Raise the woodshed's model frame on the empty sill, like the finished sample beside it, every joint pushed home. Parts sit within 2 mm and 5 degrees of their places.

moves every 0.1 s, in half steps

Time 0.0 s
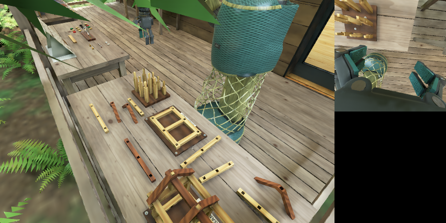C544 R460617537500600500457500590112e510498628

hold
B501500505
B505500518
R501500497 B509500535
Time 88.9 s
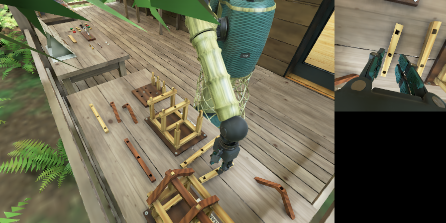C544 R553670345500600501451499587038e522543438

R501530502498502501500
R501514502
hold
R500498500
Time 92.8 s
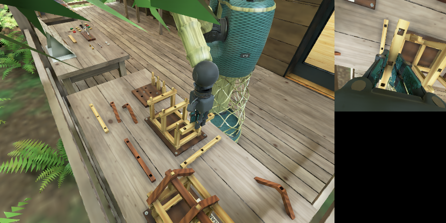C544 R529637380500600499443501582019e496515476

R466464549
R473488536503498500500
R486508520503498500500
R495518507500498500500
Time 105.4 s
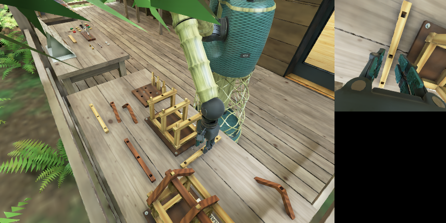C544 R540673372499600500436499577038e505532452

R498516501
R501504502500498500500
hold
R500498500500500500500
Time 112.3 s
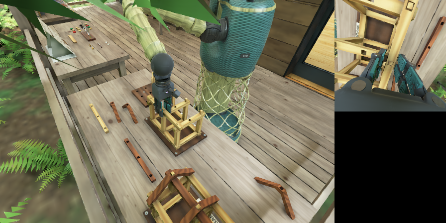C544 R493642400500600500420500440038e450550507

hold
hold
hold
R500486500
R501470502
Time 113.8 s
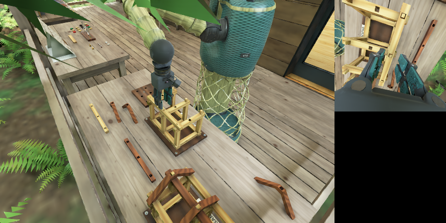C544 R493630400500600500420500440038e450547509

B500500497
B500500488
B500500473
R498498504 B500500459
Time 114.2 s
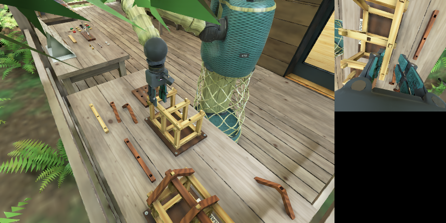C544 R484630407499600500417500445038e448547516

R497498506 B500500447
R499498504 B500500438
R500498503 B500500431
R500498503 B500500428
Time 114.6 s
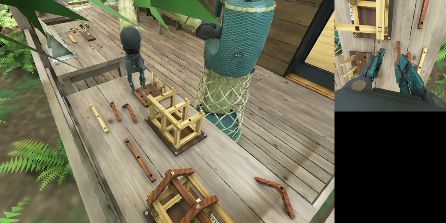C544 R456630436500600500408500461038e441547548

B500500426
B500500427
B500500433
B500500441
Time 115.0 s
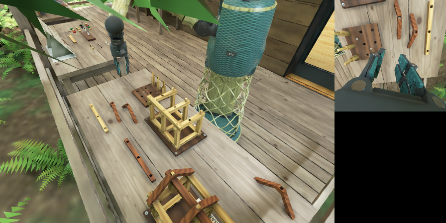C544 R432630472500600500402500482038e441547586

B500500450
R503498497 B500500461
R503498497 B500500476
hold
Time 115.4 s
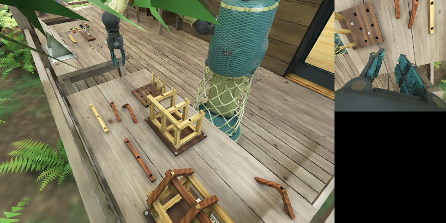C544 R423630491500600499400500492038e445547607

R502500492
hold
hold
hold
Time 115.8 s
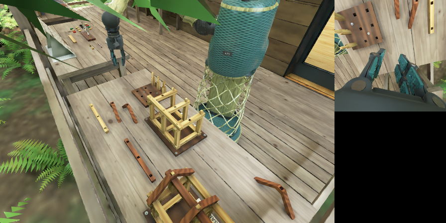C544 R423630490500600500400500491038e445547606

hold
hold
hold
hold
E502500
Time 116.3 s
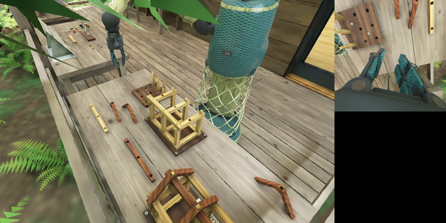C544 R423630490500600500400500491038e445547606

E519502
E548506
E582510
E608513
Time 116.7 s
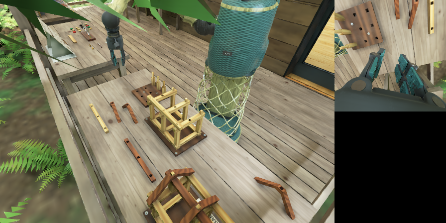C544 R423630490500600500400500491038e445547606

E619514
E611513
E586510
hold
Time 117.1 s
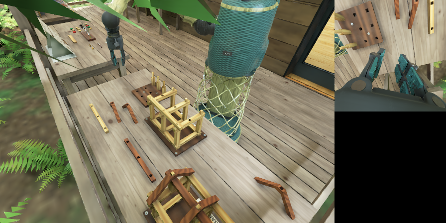C544 R423630490500600500400500491038e445547606

hold
hold
hold
hold
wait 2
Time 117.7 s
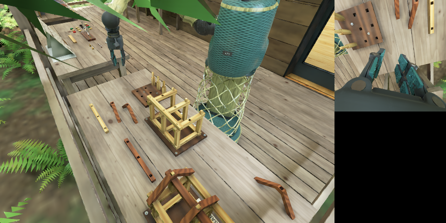C544 R423630490500600500400500491038e445547606

R496506486500496500500
R489514471500494500500
R479530447500488500500
R471540426500482500500e488496413
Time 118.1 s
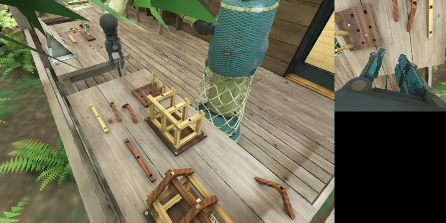C544 R421633484500600500401500486038e444545598

R466548415500480500500e485504401
R464550412498480501500e489510399
R465550413498478501500e491516398
R465550413498478501500e492524399
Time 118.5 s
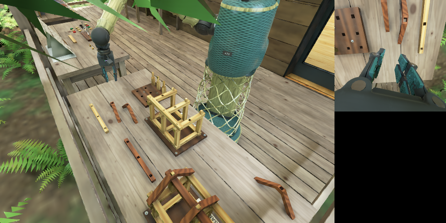C544 R413644466500600501404501471038e442547575

R464550412498480501500e494528400
R464550412497480502500e496536399
R464550412498478504500e499542404
R464550412498478501500
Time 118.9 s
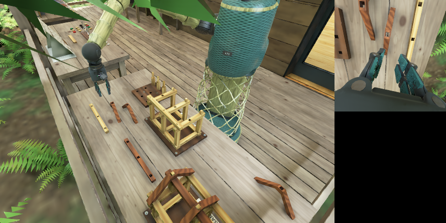C544 R405655447500600501410500456038e441554553

R465552413498478501500
R465554418498480501500
R472558433497482502500
R479558452498486504500
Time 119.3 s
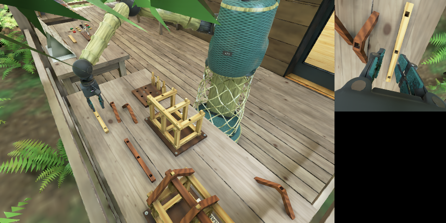C544 R398667430501600501418501443038e443566533

R489546474e502540468
R496530490498498501500
R500512500
R500500500
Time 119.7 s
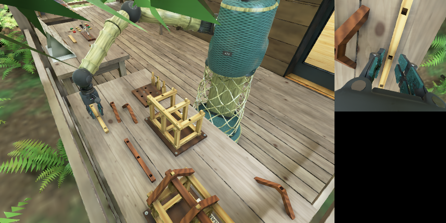C544 R396675426500600500419500441038e443573528

hold
hold
R502514499500498500500
R504528500
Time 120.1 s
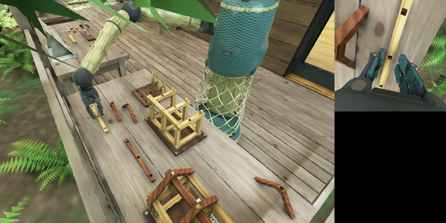C544 R396676426500600500420500440038e443573528

R503534498
R502528499
R503514501
R503504501
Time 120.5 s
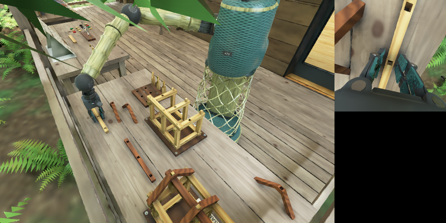C544 R397682426500600500420500440038e443576526

hold
R500498500501500502473
hold
hold
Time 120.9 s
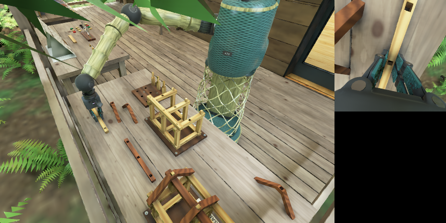C544 R397682426499600500420500440020e443576526

hold
hold
hold
R503482501
R504462500
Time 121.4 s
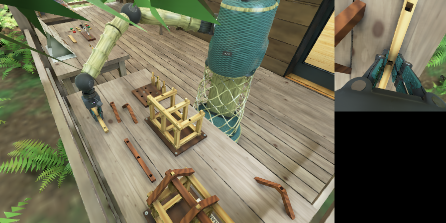C544 R397680426499600500420500440020e443575526

R512430500
R521408499e505450523
R538398497e505444527
R556404498
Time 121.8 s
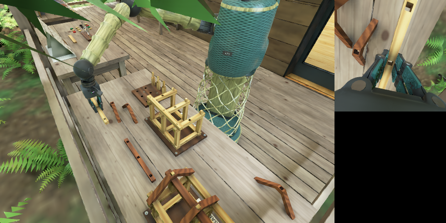C544 R403661426499600500420499440020e444565531

R571412496
R582422496
R591432495e514448519
R596442495
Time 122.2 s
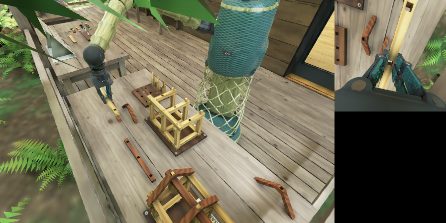C544 R420645425499600500420499440020e447551536

R600452494
R606456493
R609460494e519462505
R610466495
